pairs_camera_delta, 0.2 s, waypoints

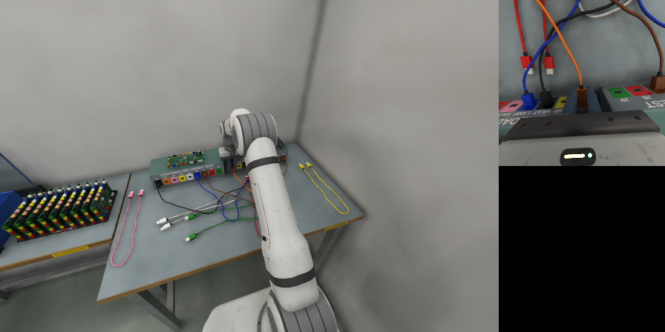R -86 11 924, 1 78 62, -96 17 -20, 17. Base. Camera 644, 0 -77 -63

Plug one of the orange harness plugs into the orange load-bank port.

position x=+0 y=-1 z=+2 rotation rx=+0.9 ry=-0.5 rz=+0.6 grip=-17 | base forward=+0 left=+0 turn_left=+0.0
